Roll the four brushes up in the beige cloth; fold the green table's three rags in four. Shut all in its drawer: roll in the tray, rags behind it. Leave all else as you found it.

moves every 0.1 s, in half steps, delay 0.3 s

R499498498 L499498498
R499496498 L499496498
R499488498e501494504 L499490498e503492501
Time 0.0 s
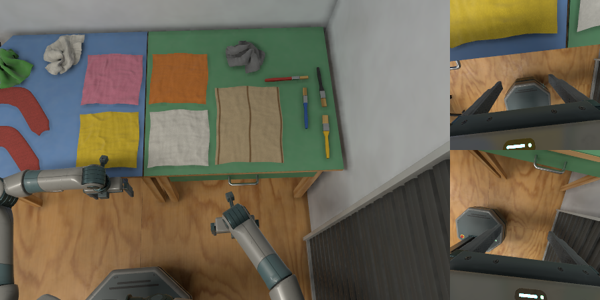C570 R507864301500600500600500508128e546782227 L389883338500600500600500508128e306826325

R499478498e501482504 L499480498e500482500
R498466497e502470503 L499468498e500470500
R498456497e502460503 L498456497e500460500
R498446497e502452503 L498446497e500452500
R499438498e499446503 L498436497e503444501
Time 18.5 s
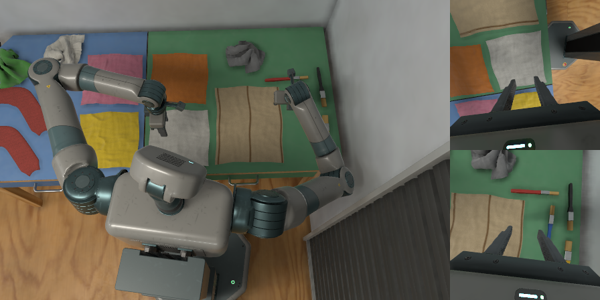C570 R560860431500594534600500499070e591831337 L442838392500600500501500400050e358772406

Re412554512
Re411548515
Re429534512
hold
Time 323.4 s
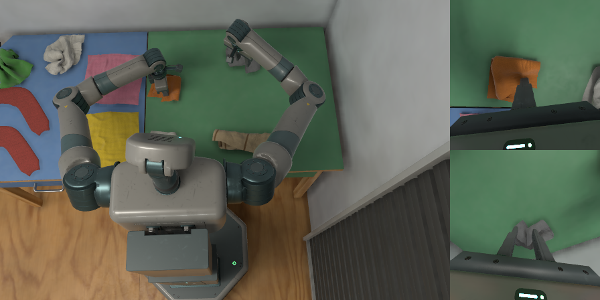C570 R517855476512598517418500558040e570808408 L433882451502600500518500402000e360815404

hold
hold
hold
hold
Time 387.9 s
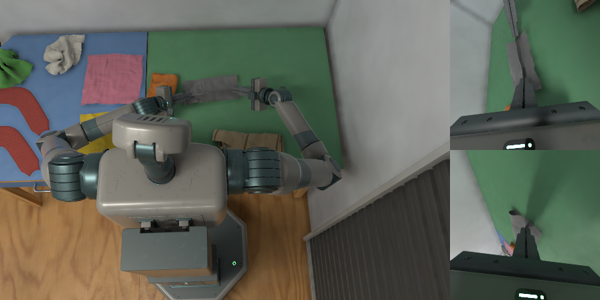C570 R508877455436560548504564423002e584824345 L460877447559560554504564424002e350822366

L500496500
R498494500500500500504 L500494500500500500505
R498494500 L500492500
R500492498500500500506 L500492496500500500504
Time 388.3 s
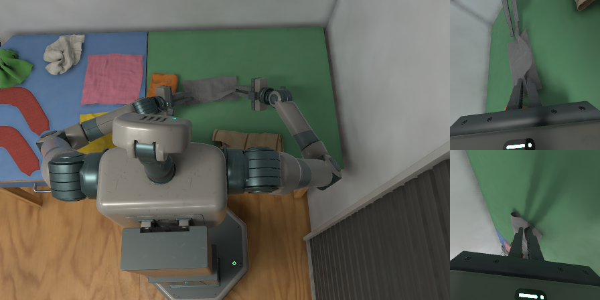C570 R508877455436560548504565424011e584824345 L460877447559560554504564423011e350822366

R505488491 L495488490
R510484483500500500503 L490484483502500500503
R516478474 L483480474
R521474470500500500503 L481476468500500500503
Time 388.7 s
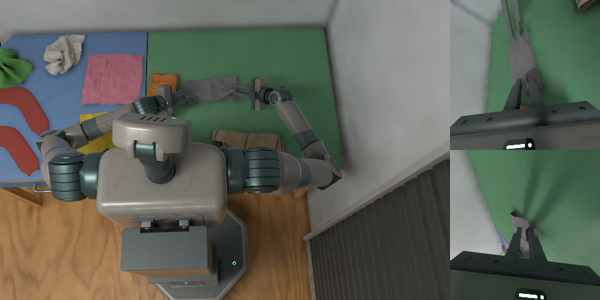C570 R509876455436560548504564424019e584824345 L460876447559561554504564423019e349821366

R523472472498502498500 L479474470498500500500
R522470476494502499503 L481470474494500501503
R518472480489502495500 L480470478488498503500
R516470482483504494500 L482468482482496506500
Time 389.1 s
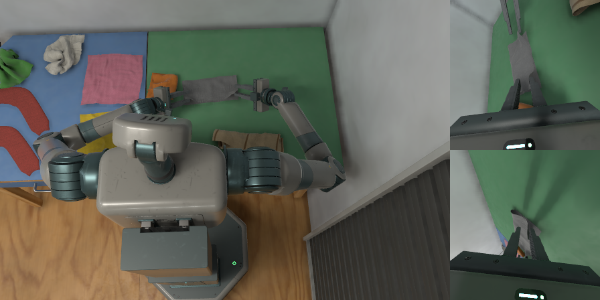C570 R512873451436561548504564424025e589821341 L457873443559561554504564423025e345821363

R515466484479504492500 L482468484477494506500
R515466486475504490500 L484470485475496507500
R511476491481504492500 L489476489480496506500
R506486495489502495503 L495486492488498503503
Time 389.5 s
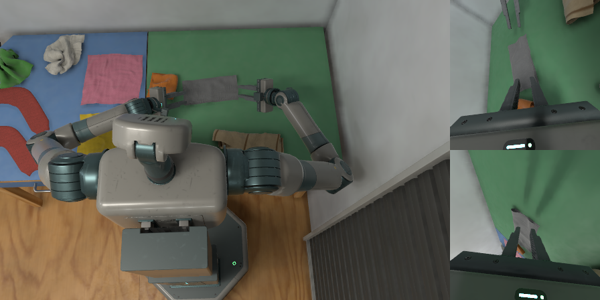C570 R515868448439566544504558418028e593818342 L454868440556566549504558418028e342817366

R502496496
hold
hold
hold
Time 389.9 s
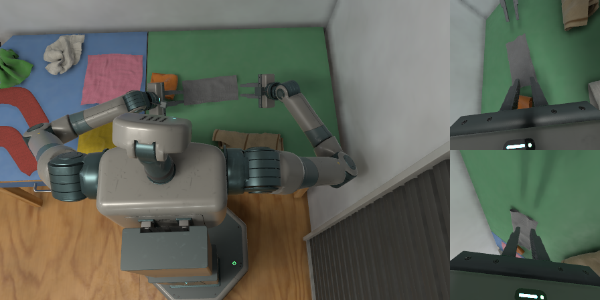C570 R516865448442572539504551414028e594815345 L453865439554572544504550414031e341813370

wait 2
R480496502493500493500 L473492487496498502500
R461492508488502483504 L447484475490494505500
R443490512484504478500 L426476465487492509500
R437490512483504476505 L422476464485492510503
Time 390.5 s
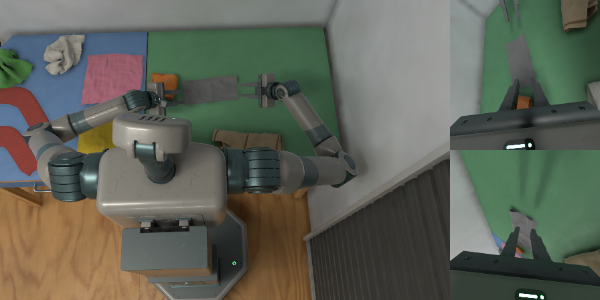C570 R516865447443572538505550413031e594815346 L453865438554572544504550413031e341813369

R437492512483504474500 L424476461485492510500
R435494511483504474500 L428476461483494512500
R431494509483504474500 L430476461483496514500
R429496509483504476504 L432476461483498514500
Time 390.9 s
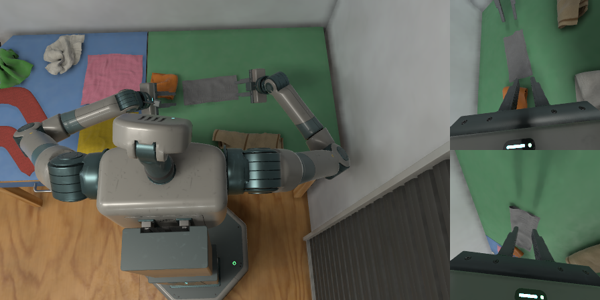C570 R506864450454583532509540409038e585818358 L440861433548578540506543410034e332807367

R426498507483504476500 L434478460483500514500
R424502508483504476500 L438478460483502516503
R420506506481504474500 L439480458481504516500
R418512506481504474503 L439480458480504518500
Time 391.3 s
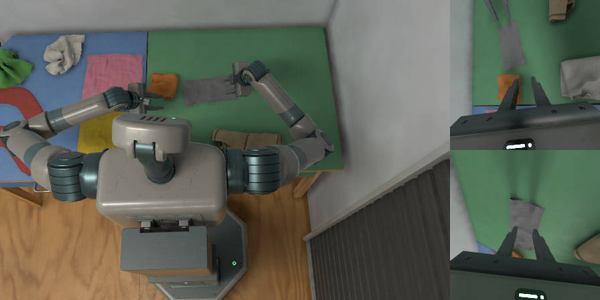C570 R496864451465590525512531406042e572820372 L430858427542584535505536407034e325800366

R414518505483504476500e385492578 L441480458478504518500
R412522503483502476500 L441480458476506519500
R408526503483502476500 L445482455474508519500
R406528501483504476504 L447480455474508519503
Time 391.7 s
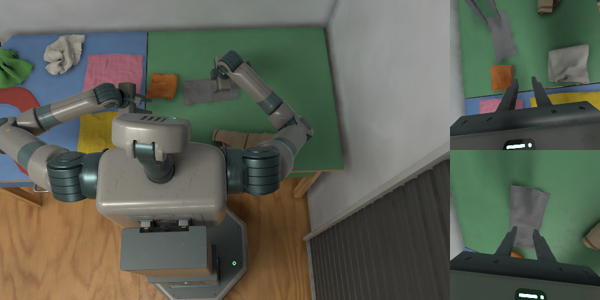C570 R481866453481597515513518402045e554820386 L419854420533591523500525403037e320792366

R403534500483504476500 L449482455472508521500
R407534499486504477500 L453482456472508521500
R434524499490502485500 L467488469479506514500
L484492483
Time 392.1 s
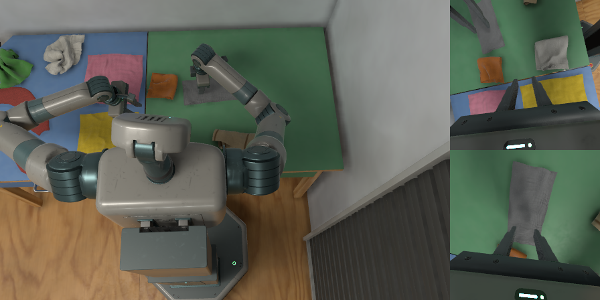C570 R465871454496600505513506401049e532818395 L409852413524597508494510401040e318786368

R492500499500500498500
hold
hold
hold
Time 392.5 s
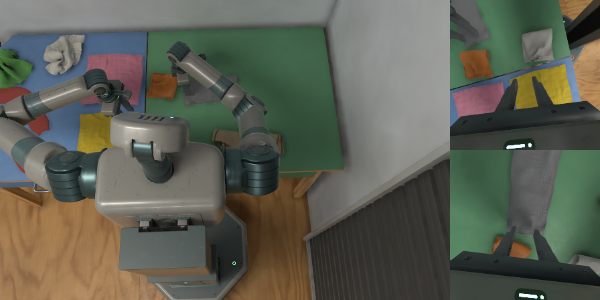C570 R457875454503600501512500401049e520816398 L405850409518598499491501400040e318784370

hold
hold
R504500500 L504498498
L506498497
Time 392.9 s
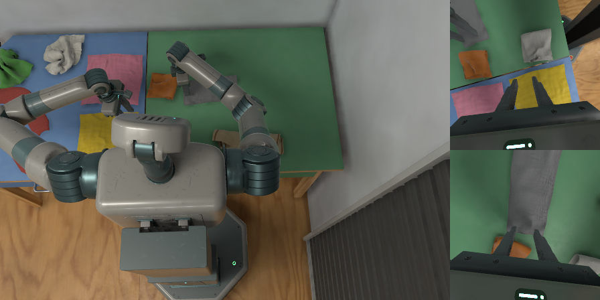C570 R457875454503600501513500401049e520816399 L405850409518598499491500400040e318784370

hold
hold
hold
R502512496
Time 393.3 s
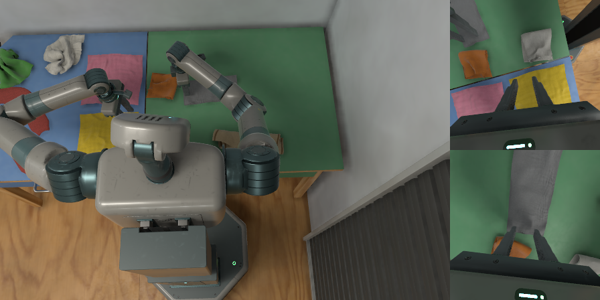C570 R457875454503600501513501401049e520816399 L405850409518598499491500400040e318784371

R502524496
R501532494500498500500e496502496
R502532496e496502498
R502526496
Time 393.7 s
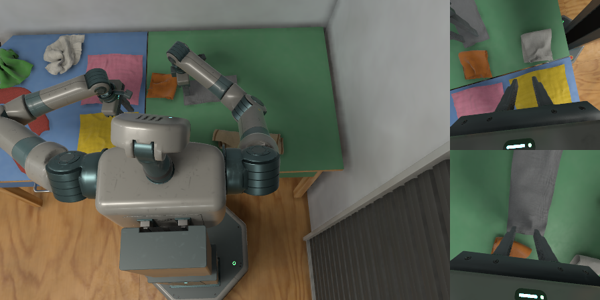C570 R457877454503600501513500401049e520816398 L405850409518598499491500400040e318784371

R502522498
R502516498
R502512500
R502508498500500500497
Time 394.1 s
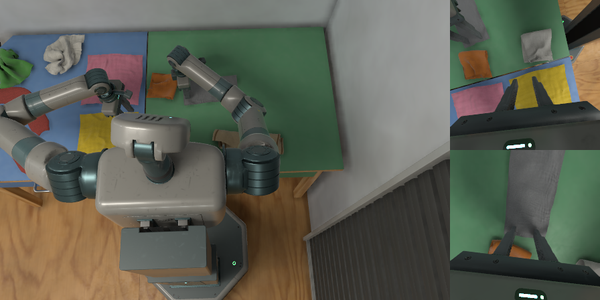C570 R457882453503600501514500401049e520817397 L405850409518598499491500400040e318784371

R502508500500500500496 L502500500
hold
R504508500500500500503
hold
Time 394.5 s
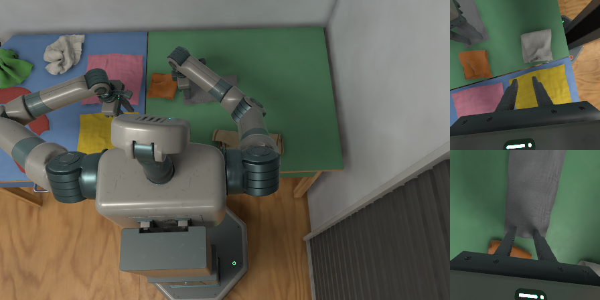C570 R457882453503600500514500401045e519817397 L405850409518598499491500400040e318784371

R504508498
hold
hold
R504508498502502500492
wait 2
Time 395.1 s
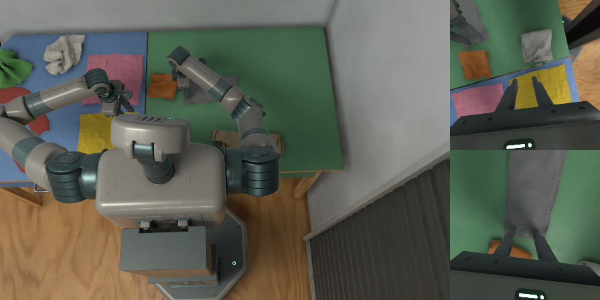C570 R457882454502600500514500401048e519817397 L405850409518598499491500400040e318784371

hold
R504508498500500498496
hold
hold
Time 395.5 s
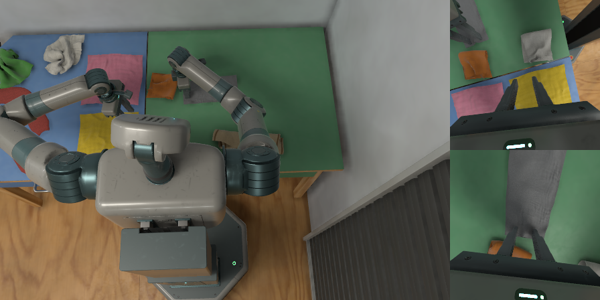C570 R457882454502600501513500401037e519817397 L405850409518598499491500400040e318784371

hold
R504508498500500500493
hold
hold
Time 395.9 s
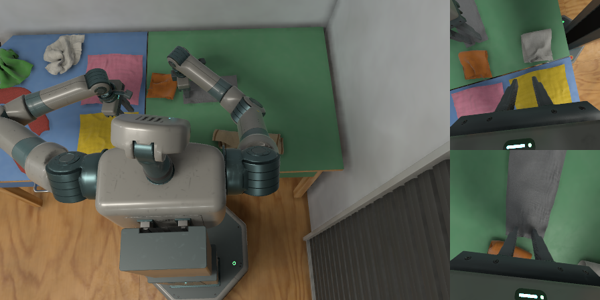C570 R457882454503600500514500401037e519817397 L405850409518598499491500400040e318784371

hold
R504508498500500500495
hold
hold
hold
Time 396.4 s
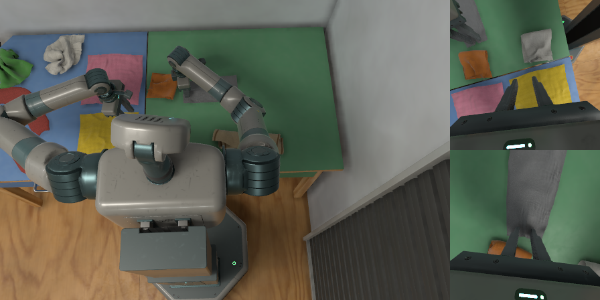C570 R456882454502600500514500401025e519817397 L405850409518598499491500400040e318784371

R506508497502502498494
hold
hold
R506508497500500500500
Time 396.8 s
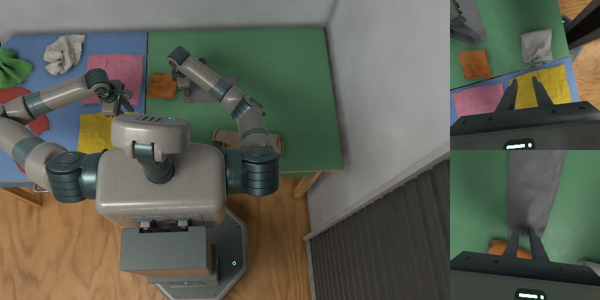C570 R456882454502600501514500401020e519817397 L405850409518598499491500400040e318784371

R504508498500500500494
hold
hold
hold
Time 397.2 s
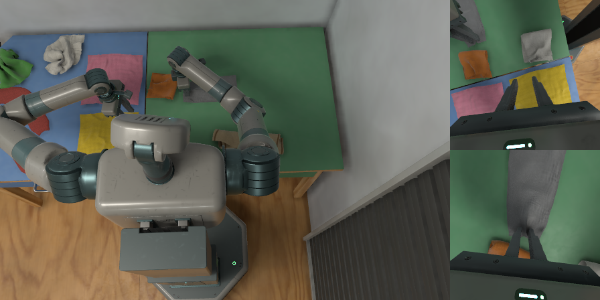C570 R457882454502600501514500401015e519817397 L405850409518598499491500400040e318784371

R504508498500500500495
hold
hold
hold
hold
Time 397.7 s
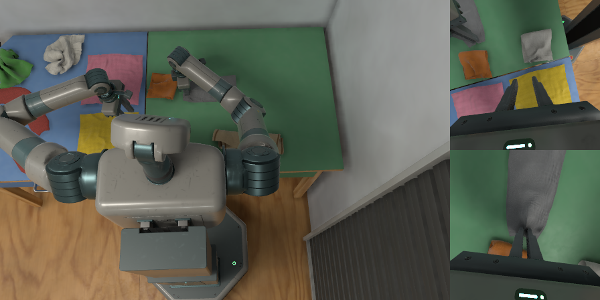C570 R456882454502600501514500401010e519817397 L405850409518598499491500400040e318784371

R502498500500500500500
R502498500500500500504
hold
R502500498500500500497
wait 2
R502502498500500500496
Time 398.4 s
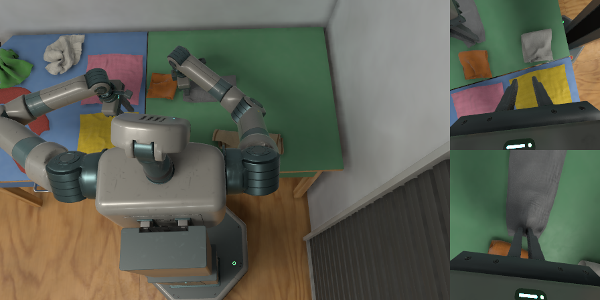C570 R456882454502600500514500401013e519817397 L405850409518598499491500400040e318784371

hold
R502502498500502498497
hold
hold
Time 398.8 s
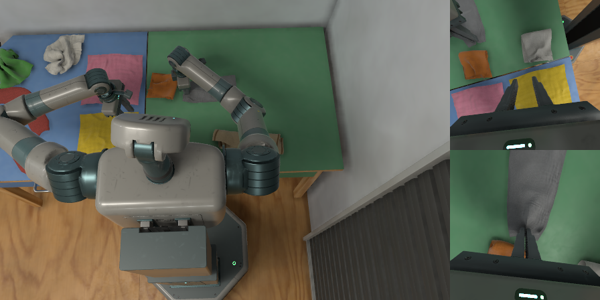C570 R456882454502600500514500401004e519817397 L405850409518598499491500400040e318784371

R502502498500500500500
hold
hold
hold
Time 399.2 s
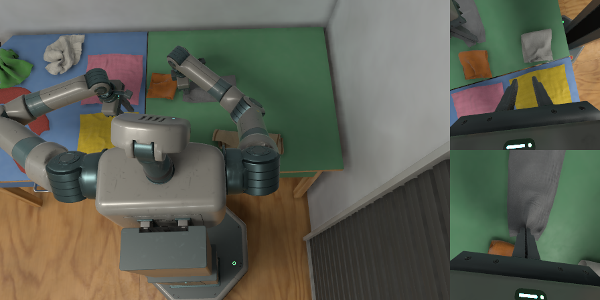C570 R456882454503600500513500401002e519817397 L405850409518598499491500400040e318784371

R510492499499500508500
R518482498499500514500
R524470500498500520500
R526464499498500522500
R528464499496500524500
R528466499496500524500
R528466501496500524500
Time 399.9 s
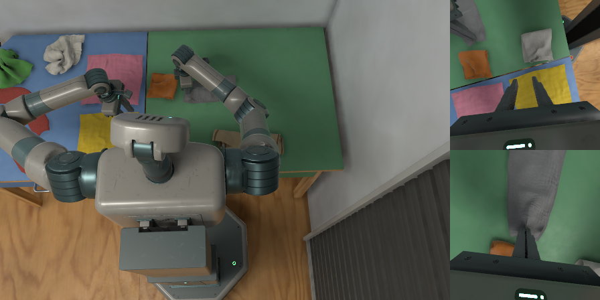C570 R459879454495600500513500401002e526818396 L405850409518598499491500400040e318784371

R530466501496500524500
R532466501497500526500
R534466501497500528500
R536466502497500528500
